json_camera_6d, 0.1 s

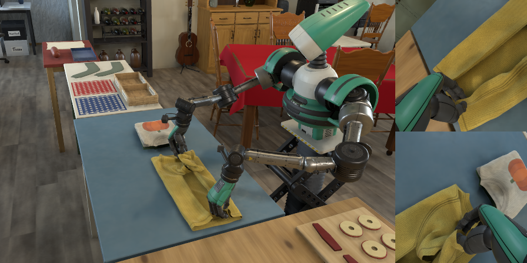R -70 98 1436, 29 95 10, -64 11 76, 0, tips 14 45 122, 22 58 125, 5 59 124, -13 54 122, -28 56 109. L 92 265 1174, 33 76 56, 87 -48 14, 0, tips 16 -44 122, 21 -59 124, 5 -58 124, -12 -56 122, -28 -58 109. Base. Camera 1596, 4 -89 -46
{"right": {"position": [-0.070, 0.098, 1.436], "rotation": [-0.715, 0.284, -0.638, -0.638, 0.107, 0.763], "gripper": 0.000, "thumb": [0.014, 0.045, 0.122], "index": [0.022, 0.058, 0.125], "middle": [0.005, 0.059, 0.124], "ring": [-0.013, 0.054, 0.122], "little": [-0.028, 0.056, 0.109]}, "left": {"position": [0.092, 0.265, 1.174], "rotation": [-0.372, -0.438, 0.818, 0.866, -0.482, 0.136], "gripper": 0.000, "thumb": [0.016, -0.044, 0.122], "index": [0.021, -0.059, 0.124], "middle": [0.005, -0.058, 0.124], "ring": [-0.012, -0.056, 0.122], "little": [-0.028, -0.058, 0.109]}, "base": [0.000, 0.000, 0.000]}

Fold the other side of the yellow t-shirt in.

{"right": {"position": [-0.070, 0.099, 1.436], "rotation": [-0.715, 0.287, -0.637, -0.640, 0.096, 0.762], "gripper": 0.000, "thumb": [0.017, 0.056, 0.117], "index": [0.021, 0.048, 0.122], "middle": [0.005, 0.056, 0.123], "ring": [-0.013, 0.055, 0.122], "little": [-0.028, 0.057, 0.109]}, "left": {"position": [0.092, 0.265, 1.174], "rotation": [-0.372, -0.441, 0.817, 0.867, -0.479, 0.137], "gripper": 0.000, "thumb": [0.017, -0.055, 0.117], "index": [0.020, -0.051, 0.121], "middle": [0.005, -0.056, 0.123], "ring": [-0.013, -0.056, 0.122], "little": [-0.028, -0.058, 0.109]}, "base": [0.000, 0.000, 0.000]}
